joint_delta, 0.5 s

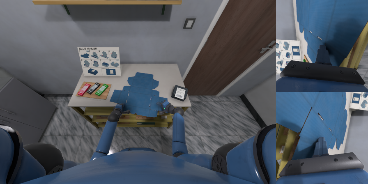R joints 14 -4 89 49 -56 20, 542 -187 817, 65 49 -59, 46 37 81, 0. L joints -9 -12 96 2 -30 88, 531 141 817, 80 -14 -58, -57 10 -82, 0. Torso joints 713. Base. Head 0 55. Camera 102 -1 1628, 57 0 -82, 0 -100 0

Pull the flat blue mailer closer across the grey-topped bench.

R469488555417532645500 L560545509647381298500 B500500500 E500500
